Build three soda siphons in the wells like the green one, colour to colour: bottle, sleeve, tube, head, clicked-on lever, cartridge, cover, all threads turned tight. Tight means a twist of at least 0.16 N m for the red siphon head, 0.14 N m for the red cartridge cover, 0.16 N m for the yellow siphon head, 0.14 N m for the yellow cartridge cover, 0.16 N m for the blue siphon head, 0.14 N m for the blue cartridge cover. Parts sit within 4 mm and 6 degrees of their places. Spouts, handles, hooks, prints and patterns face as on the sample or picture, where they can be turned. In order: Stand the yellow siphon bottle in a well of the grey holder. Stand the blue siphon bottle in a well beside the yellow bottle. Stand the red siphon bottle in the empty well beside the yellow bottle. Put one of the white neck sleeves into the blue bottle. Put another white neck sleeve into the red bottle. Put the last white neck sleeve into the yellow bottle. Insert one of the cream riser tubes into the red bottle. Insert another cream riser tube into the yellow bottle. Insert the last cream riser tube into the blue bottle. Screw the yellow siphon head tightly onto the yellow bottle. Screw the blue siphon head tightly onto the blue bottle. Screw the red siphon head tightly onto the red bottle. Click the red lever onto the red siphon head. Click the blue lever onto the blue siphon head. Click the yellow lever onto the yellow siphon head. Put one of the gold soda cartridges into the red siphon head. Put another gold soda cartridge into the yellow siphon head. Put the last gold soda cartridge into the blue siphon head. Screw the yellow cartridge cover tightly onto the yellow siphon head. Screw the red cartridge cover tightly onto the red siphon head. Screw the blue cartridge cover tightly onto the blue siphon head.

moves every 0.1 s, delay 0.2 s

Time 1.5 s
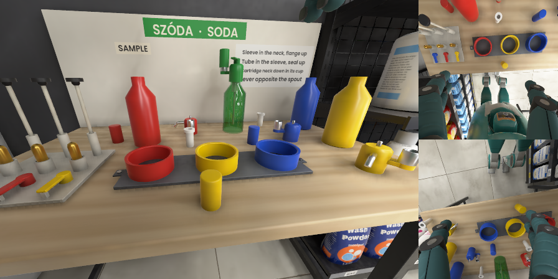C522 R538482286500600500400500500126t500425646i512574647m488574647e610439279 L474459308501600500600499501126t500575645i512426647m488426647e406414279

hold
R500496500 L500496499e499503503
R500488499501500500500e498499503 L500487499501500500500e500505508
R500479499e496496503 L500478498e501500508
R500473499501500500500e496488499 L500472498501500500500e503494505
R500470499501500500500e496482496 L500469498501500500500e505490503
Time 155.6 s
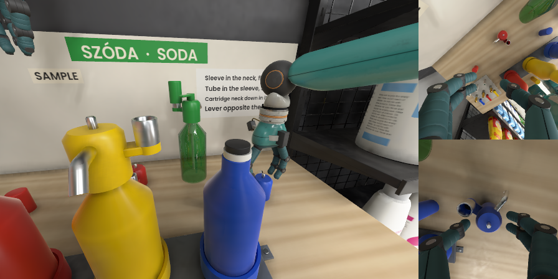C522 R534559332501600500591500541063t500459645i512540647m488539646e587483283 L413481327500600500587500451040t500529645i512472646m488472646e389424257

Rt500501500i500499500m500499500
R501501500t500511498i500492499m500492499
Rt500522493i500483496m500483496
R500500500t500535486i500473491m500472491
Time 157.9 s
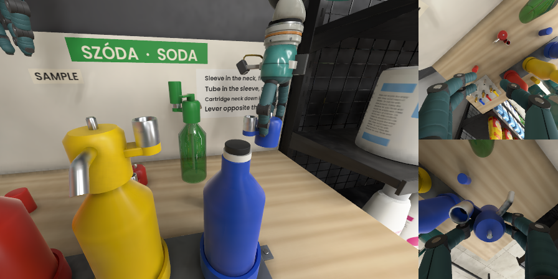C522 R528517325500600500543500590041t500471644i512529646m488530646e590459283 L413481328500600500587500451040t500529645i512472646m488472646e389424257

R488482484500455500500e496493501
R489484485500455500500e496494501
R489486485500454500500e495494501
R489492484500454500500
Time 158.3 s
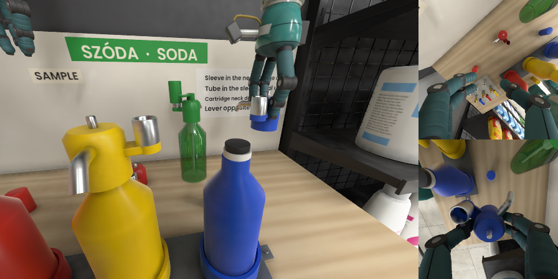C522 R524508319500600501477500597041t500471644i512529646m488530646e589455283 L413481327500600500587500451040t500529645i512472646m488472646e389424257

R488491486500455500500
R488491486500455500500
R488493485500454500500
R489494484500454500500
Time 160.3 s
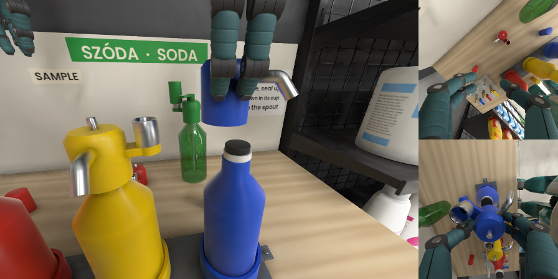C522 R502498290500600500508500400041t500471644i512529646m488530646e575454287 L413481327500600500587500451040t500529645i512472646m488472646e389424257

hold
R506506501500499500500
R512513503500497500500
R513517504500497500500
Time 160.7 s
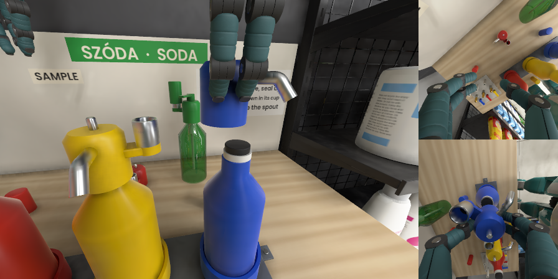C522 R503499290500600500509500400041t500471644i512529646m488530646e576454287 L413481327500600500587500451040t500529645i512472646m488472646e389424257

R509517503500498500500
R504516501500499500500
R501515500
R500514500
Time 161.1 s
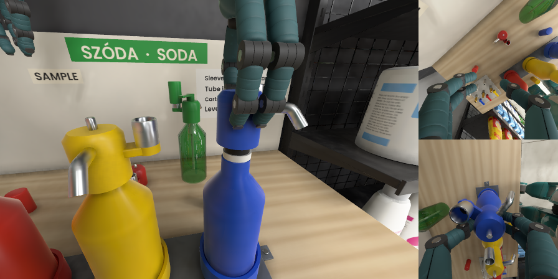C522 R506506291500600500512500401041t500471644i512529646m488530646e580459286 L413481327500600500587500451040t500529645i512472646m488472646e389424257

R500512500
R500508500
R500504500
hold
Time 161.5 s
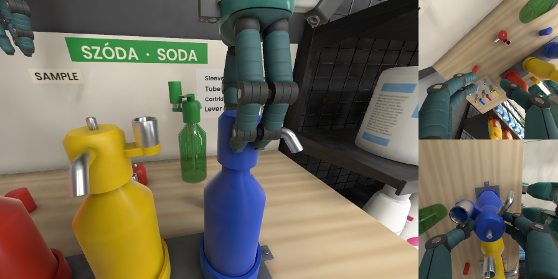C522 R506511291500600500513500401041t500471644i512529646m488530646e581462286 L413481327500600500587500451040t500529645i512472646m488472646e389424257

hold
hold
hold
R501503500500518500500
R501503501500537500500
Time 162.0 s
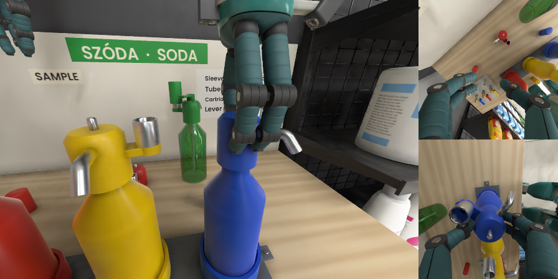C522 R506511291500600500513500401041t500471644i512529646m488530646e581462287 L413481327500600500587500451040t500529645i512472646m488472646e389424257

R501503501499547500500e501496500
R501503501499552500500
R501503500499554499500
R501503500499554499500
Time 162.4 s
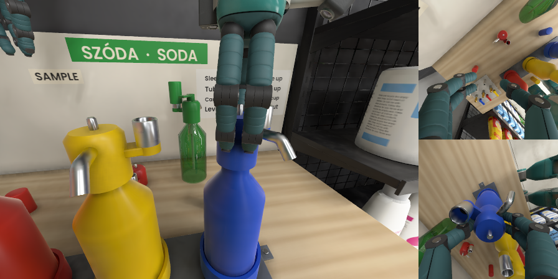C522 R507511292500600500461500408041t500471644i512529646m488530646e581461287 L413481327500600500587500451040t500529645i512472646m488472646e389424257

R501503500500554500500
R502503500500554500500
R502503500499554500500
R501503501499554500500
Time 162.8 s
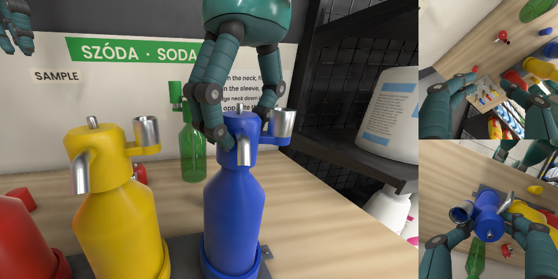C522 R507511291500600500407500462041t500471644i512529646m488530646e581459286 L413481327500600500587500451040t500529645i512472646m488472646e389424257

R501503501499554499500e501495499
R501503500499554499500
R501504500499555500500
R501504500499555500500
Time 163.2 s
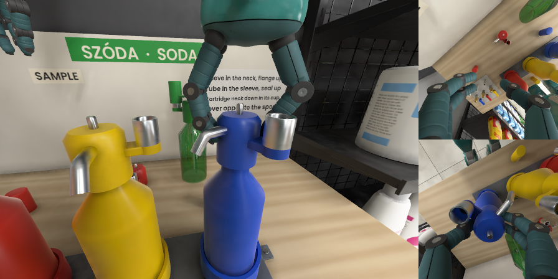C522 R507511291500600500408500538041t500471644i512529646m488530646e581458286 L413481327500600500587500451040t500529645i512472646m488472646e389424257

R502503500499554499500
R501504500499554499500
R501504500500554500500
R501504500500555500500e501494499
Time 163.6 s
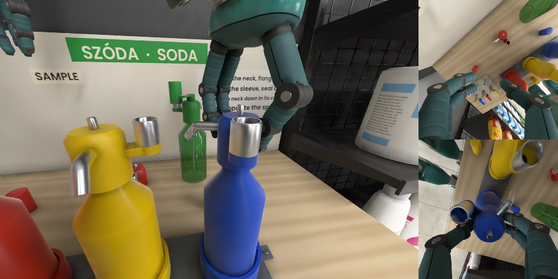C522 R506511291500600500471500596041t500471644i512529646m488530646e582456286 L413481327500600500587500451040t500529645i512472646m488472646e389424257

R501504500499554499500e500493499
R501504500498553499500
R501504500499548500500
R501504500499542500500
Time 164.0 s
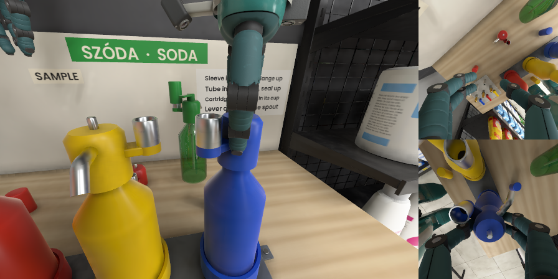C522 R506511291500600501539500592041t500471644i512529646m488530646e581454285 L413481327500600500587500451040t500529645i512472646m488472646e389424257

R501503500499525499500
R501503500499510499500
hold
hold
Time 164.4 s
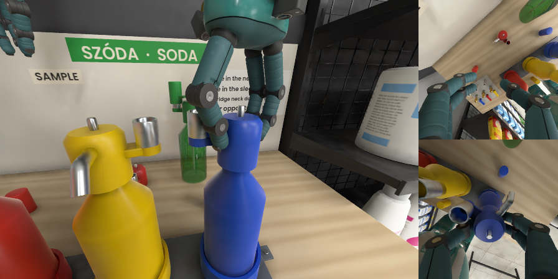C522 R506511291500600501577500564041t500471644i512529646m488530646e581453285 L413481327500600500587500451040t500529645i512472646m488472646e389424257

R502502500t500522493i500482495m500480495
R502500499t500508498i500494499m500493499
Rt500499500i500501500m500501500
R501499500
R501488500t500499500i500502500m500502500
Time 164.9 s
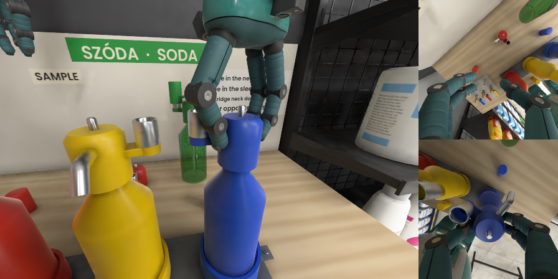C522 R506511291500600500577500563042t500470645i512529646m488530646e581453285 L413481327500600500587500451040t500529645i512472646m488472646e389424257

R500476500500498500500t500498500i500503500m500502500
R500471501500489500500t500493500i500508500m500507500
R500475501500477500500t500492500i500508500
R500485500500463500500i500506500
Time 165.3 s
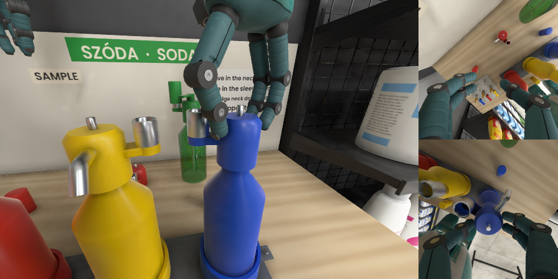C522 R506505291500600500576500566048t500467645i512532646m488533646e581449285 L413481327500600500587500451040t500529645i512472646m488472646e389424257

R500494500500453500500
R500500500500448500500e500505502
R500500501500447501500
R500500500501446500500
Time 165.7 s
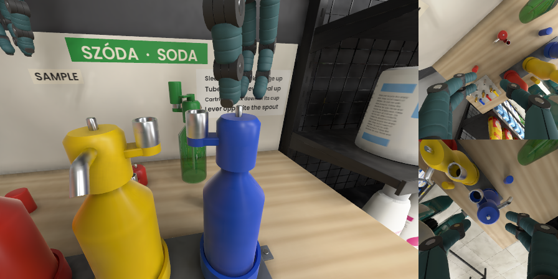C522 R506499291500600500528500596061t500460645i512539646m488538646e581449285 L413481327500600500587500451040t500529645i512472646m488472646e389424257

R500500500501446500500
R500501500500446500500
R500501500500446500500
R500500500500447500500e499505501
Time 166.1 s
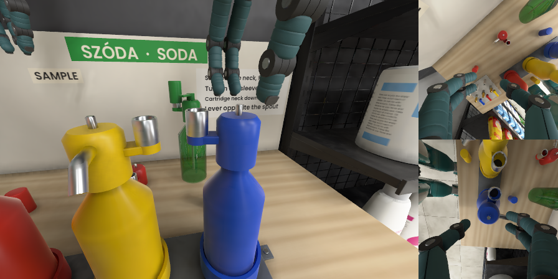C522 R506499291500600500451500587062t500460645i512539646m488538646e580453286 L413481327500600500587500451040t500529645i512472646m488472646e388424257

R500500500500446500500
R500500500501446500500e501495498
R500500500501446501500e502493498
R500499501500447501500
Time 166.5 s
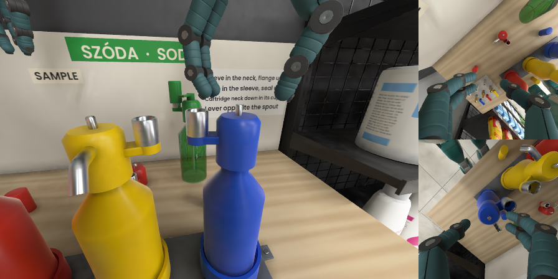C522 R506499291500600500403500526062t500460645i512539646m488538646e580454286 L413481327500600500587500451040t500529645i512472646m488472646e389424257

R501502501500447500500
R500500501501446500500e499502501
R500499500501446500500e500492499
R500500499500446500500
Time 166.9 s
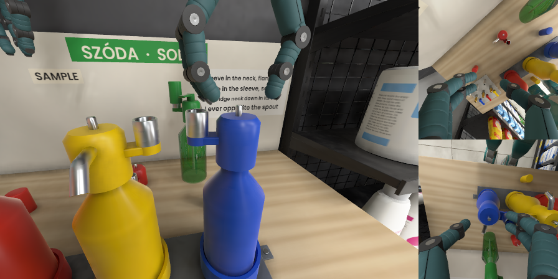C522 R507499291500600500414500450062t500460645i512539646m488538646e580455286 L413481327500600500587500451040t500529645i512472646m488472646e389424257

R500500500500446500500e500501500
R500501500500446500500
R500500500501447500500e500502500
R500500500501446501500e501495499
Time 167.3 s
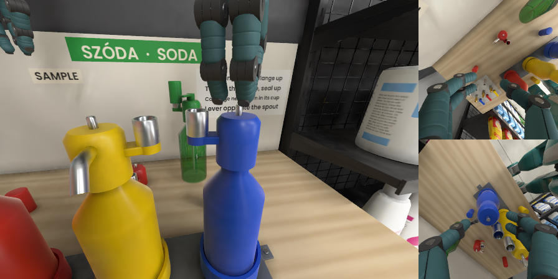C522 R507499291500600500475500403062t500460645i512539646m488538646e580454286 L413481327500600500587500451040t500529645i512472646m488472646e388424257

R500499500501447501500
R500500500500448500500e499502500
R500501500500451500500
R500500501501467500500
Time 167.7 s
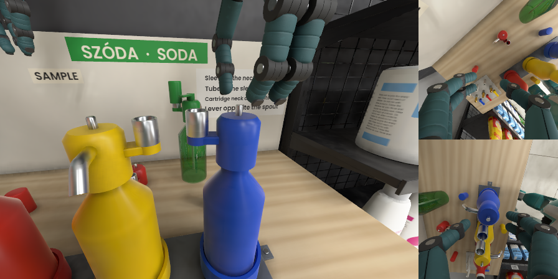C522 R507498291500600500551500414062t500460645i512539646m488538646e580454286 L413481327500600500587500451040t500529645i512472646m488472646e389424257

R500501500500484500500
hold
R500500500500499500500
hold
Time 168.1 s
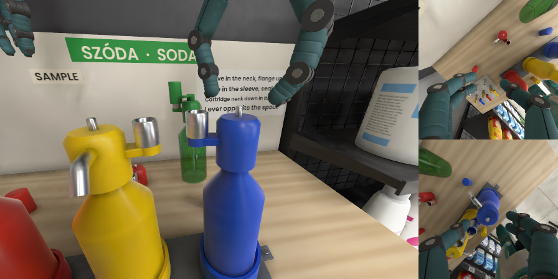C522 R506499291500600500582500442062t500460645i512539646m488538646e580455286 L413481327500600500587500451040t500529645i512472646m488472646e389424257

hold
R499507500500498500500
R498515501500496500500
R498522501
R499524501500499500500t500504500i500496500m500496500
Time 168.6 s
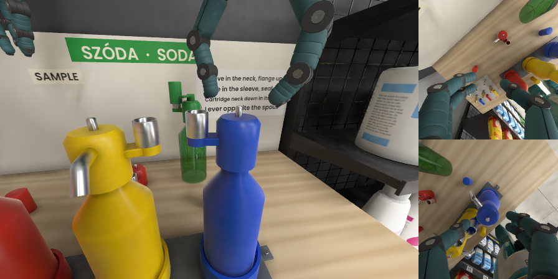C522 R506501291500600500583500444062t500460645i512539646m488538646e580457286 L413481327500600500587500451040t500529645i512472646m488472646e389424257

R500521500t500512500i500488500m500488500
R500515500
R500509500t500508499i500494499m500494499
Rt500518495i500487497m500486497
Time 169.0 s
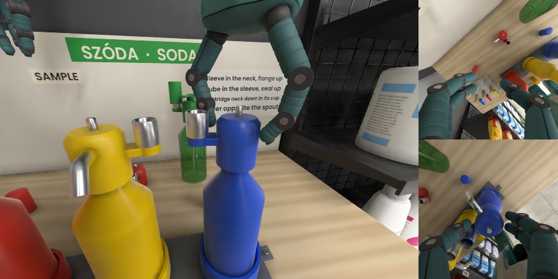C522 R506510291500600500584500446049t500466645i512533646m488532647e580463287 L413481327500600500587500451040t500529645i512472646m488472646e389424257

Rt500529489i500479494m500476493
Rt500531488i500477493m500474492
Rt500532487i500475492m500472491
R500501500500503500500t500532487
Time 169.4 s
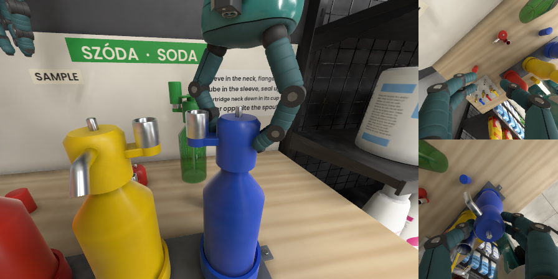C522 R506511292500600500584500446041t500471644i512528646m488530646e580463286 L413481327500600500587500451040t500529645i512472646m488472646e389424257

R500503500500518500500
R500504500500536500500i500476493e502497500
R500504500500547500500
R500504500499553500500
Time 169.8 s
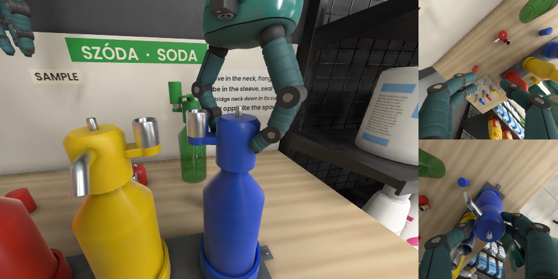C522 R506511292500600500567500426041t500471644i512528646m488530646e580462287 L413481327500600500587500451040t500529645i512472646m488472646e389424257

R500504500499554500500t500531488m500473492
R500504500499555500500
R500504500500555500500
R500504500500556499500
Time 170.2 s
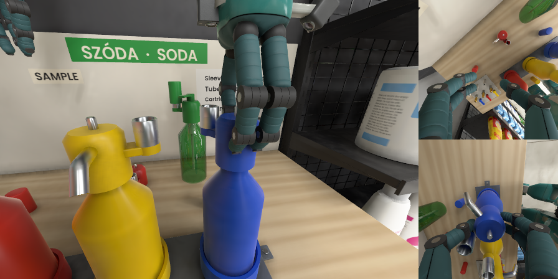C522 R506511292500600500497500400041t500471644i512528646m488530646e581461286 L413481327500600500587500451040t500529645i512472646m488472646e389424257

R500504500499555499500e500496500
R500504501499555500500e501495500
R500504501499555500500e501497499
R500504500499556500500e501498499
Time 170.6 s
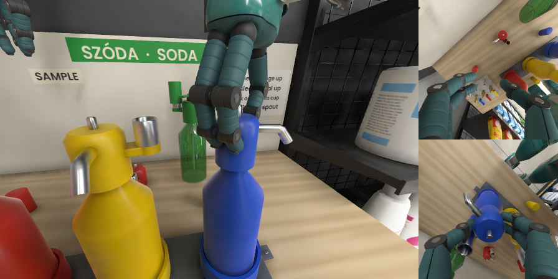C522 R506511292500600500426500433041t500471644i512528646m488530646e581459286 L413481327500600500587500451040t500529645i512472646m488472646e389424257

R500504500499555500500
R500505500499555500500
R500504501499555499500
R500504501499555499500
